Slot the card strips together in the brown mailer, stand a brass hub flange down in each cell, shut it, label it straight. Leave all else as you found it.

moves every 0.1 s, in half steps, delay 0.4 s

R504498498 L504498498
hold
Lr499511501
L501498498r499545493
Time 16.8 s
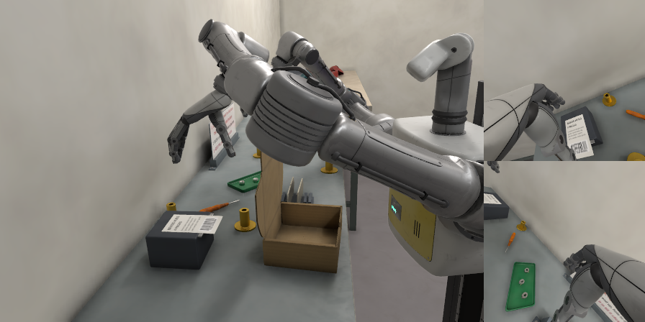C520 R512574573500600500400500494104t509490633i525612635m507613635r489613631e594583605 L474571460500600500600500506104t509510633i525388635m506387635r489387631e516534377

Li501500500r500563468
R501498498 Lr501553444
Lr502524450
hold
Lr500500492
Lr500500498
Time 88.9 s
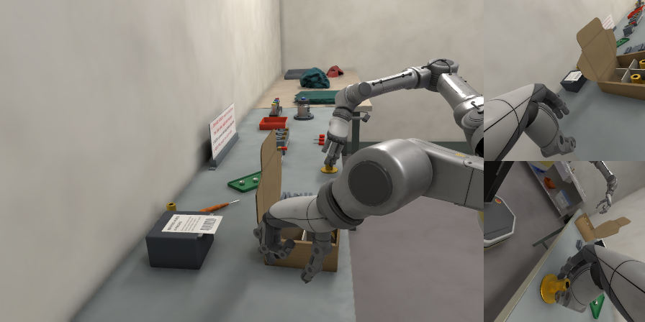C520 R568621571464593508477500403018t516533634i525567635m506566635r489543568e673559605 L513592379486598513575519436045t514480634i525419635m507419635r489457572e613556310

R503474499t501521494i498489497r500501497
R503450499t501521493
R501426498t501521493i498489496m500489495r500501498e502478494
R498408492t501524491i498487495m500488494e496480495
R494404477500502500500t501525491m499487494r500501499e485486497
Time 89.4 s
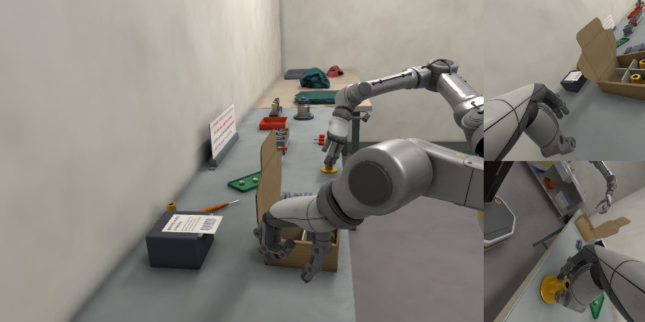C520 R568620571464593508477500403017t516533634i526567635m506566635r489545563e673558605 L513592379486598513575519436045t514480634i525419635m507419635r489457572e613556310

R481428448t501525491
R470456421500504500500t501525491
R465480403500506500500t501525491m500488495r500501500
R465494399500506500500t501525491
R466498397499506502500t501525491e426502497
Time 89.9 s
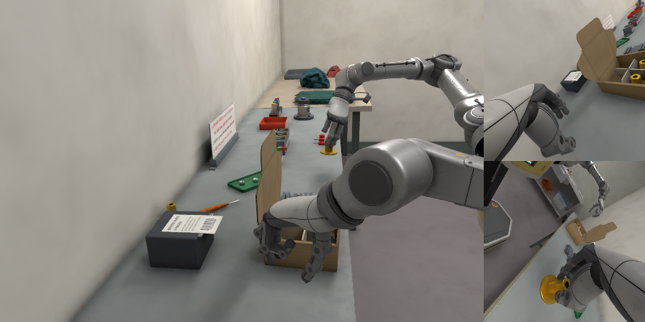C520 R567601569464593509477500403017t516533634i526567635m507565635r489546561e673554604 L513592379486598513575519436045t514480634i525419635m507419635r489457572e613556310

R466500397499508502500t501525491e422496492
R466500397499510502500t501525491
R467500396499512502500t501525491
R468500398499514502500t501525491
R466498397499516502500t501525491
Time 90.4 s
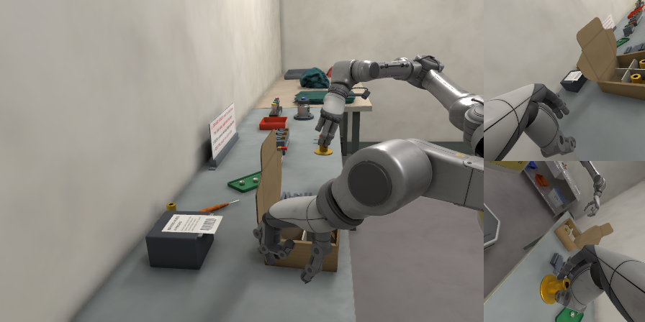C520 R557595545465593511472501404017t516533634i526567635m506565635r489547560e656555604 L513592379486598512575519436045t514480634i525419635m507419635r489457572e613556310

R466500397499516502500t500525491e397498460
R465500399499518502500t500525491e397496450
R464500398499520502500t500525491e394494439
R462500400499520502500t500525491
R461498399499522502500t500525491
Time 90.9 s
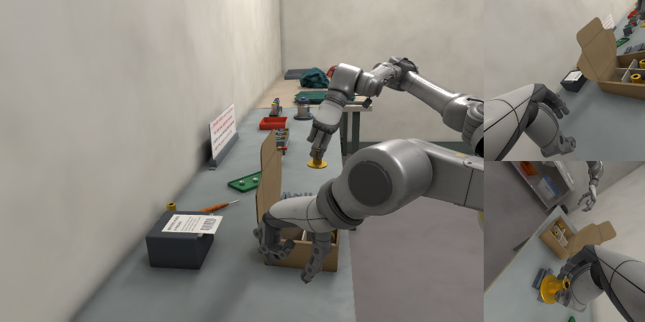C520 R548596518467593515460501408017t516533634i526567635m507565635r489547560e631554598 L513592379486598512575519436045t514480634i525419635m507419635r489457572e613556310

R460500400499524502500t500525491
R457500401501526503500t500525491
R457502408501526503500t500525491
R464512422499522502500t500525491
R473522442499516502500t500525491
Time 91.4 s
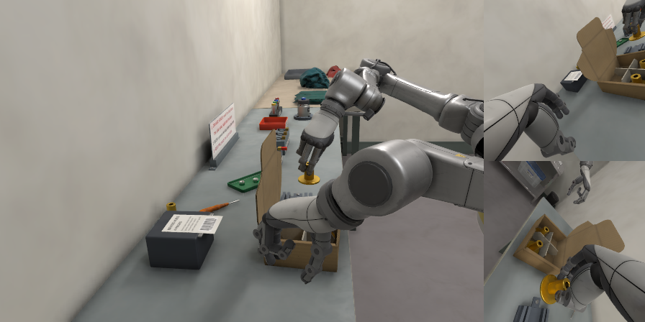C520 R537596491471593521444501417017t516533634i526567635m507565635r489547560e603552581 L513592379486598512575519436045t514480634i525419635m507419635r489457572e613556310

R485526471501510503500t500525491e473512461
R497524493t500525491e489512488
R503514502499500502500t500525491e496512500
Rt500525491e497508501
R502498501t499525491
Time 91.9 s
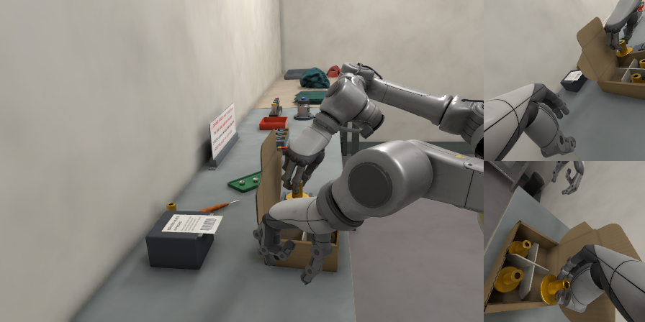C520 R527599468476593527428501431017t516533634i526567635m507565635r489547560e584552558 L513592378486598513575519436045t514480634i525419635m507419635r489457572e613556310

Rt499525491
Rt499525491
Rt499525491
Rt499525491
R502496504t499525491
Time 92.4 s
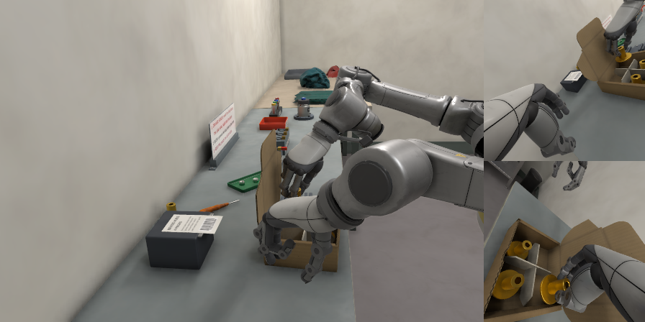C520 R526602467475593527427500432017t516533634i526567635m507565635r489547560e582554556 L513592379486598513575519436045t514480634i525419635m507419635r489457572e613556310

Rt499525491
Rt499525491
Rt499525491
Rt499525491
R502502501t499525491
R498510499t499525491
R497522498t499525491
R497534498501500503500t499525491
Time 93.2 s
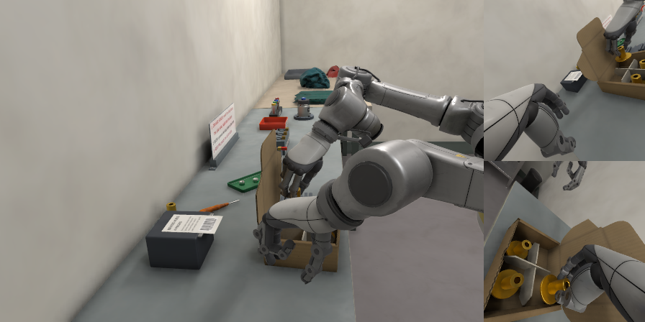C520 R526602467475593527427500432017t516533634i526567635m507565635r489547560e582554557 L513592379486598513575519436045t514480634i525419635m507419635r489457572e613556310

R498544499t498525491
R501546498t498525491
R502542497t498525491
R502536494t498525491
R500526493t498525491
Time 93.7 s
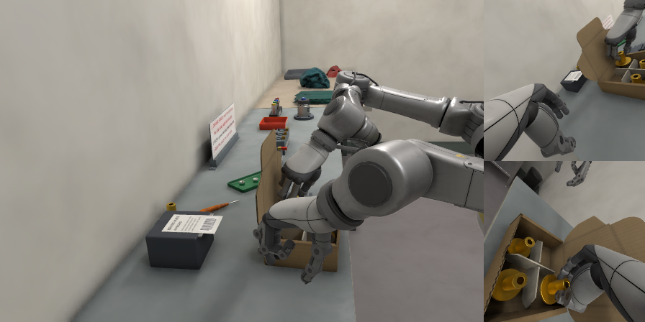C520 R524609466475593527427500432017t516533634i526567635m507565635r489547560e581558556 L513592379486598513575519436045t514480634i525419635m507419635r489457572e613556310

R500518493t498525491
R500510496t498525491e495506492
Rt498525491e499496497
Rt498525491
Rt498525491
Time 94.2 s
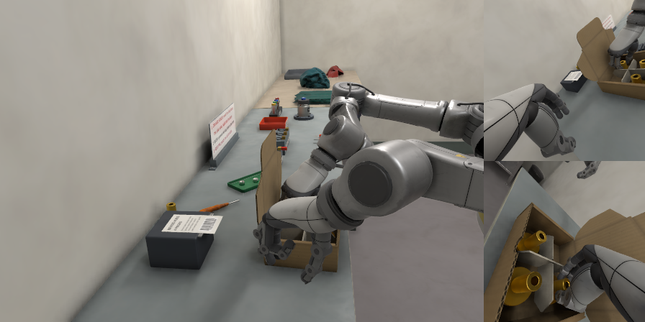C520 R524619465474593527427500432017t516533634i526567635m507565635r489547560e579566555 L513592379486598513575519436045t514480634i525419635m507419635r489457572e613556310

Rt498525491
Rt498525491
Rt498525491
Rt498525491
Rt498525491
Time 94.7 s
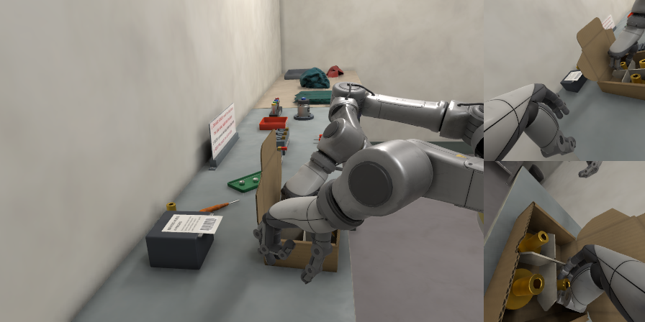C520 R524620464474593527427500432017t516533634i526566635m507565635r489547560e578566554 L513592379486598513575519436045t514480634i525419635m507419635r489457572e613556310

Rt497525491i498488496
Rt497525491
Rt497525491
Rt497525491
R503498502t498513496i499494498m500494498 L501496506500502500500
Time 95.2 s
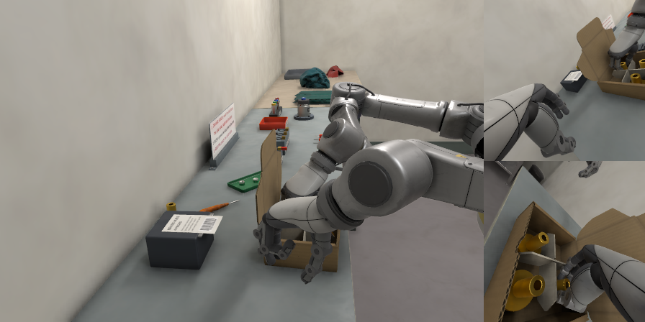C520 R524620464474593527427500432017t516533634i526566635m507565635r489547560e578566554 L513592379486598513575519436045t514480634i525419635m507419635r489457572e613556310

Rt500499500i500499500m500499500 L496494514499504502500
R505492503i500501500m500501500 L487488527496508502500
R505480503 L478480545495514504500
R509464501t500501500i500501500m500501500 L470474564493518507500
R516446498t500500499i500501500m500501500 L461468579492522509500
R529430495t500497499i500504499m500504499 L458466587492526509500
R545420496t500497500i500504500m500505499r500499503 L459466590491528511500
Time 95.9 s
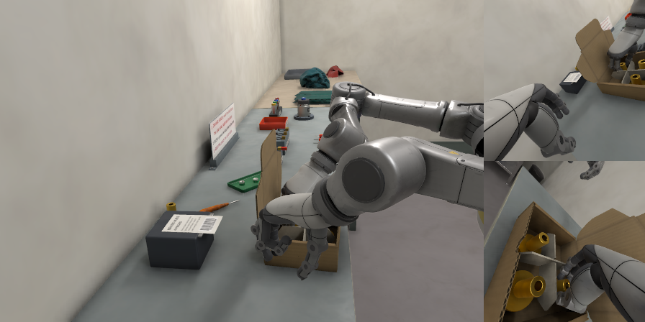C520 R524620465474593527427500432021t515530634i526567635m507566636r489547560e579565554 L512591381486598512573519434045t514480634i525419635m507419635r489457572e610555311

R545414512t500499501r500499505 L460464591491528511500
R529416543t500500501r500499506 L464464593489526510500e421462563
R513422568r500499506 L464466596489526510500e427462569
R505426581r500498505 L466466597491526511500e429468573
R501428584r500498504 L469468596492526509500e433476574
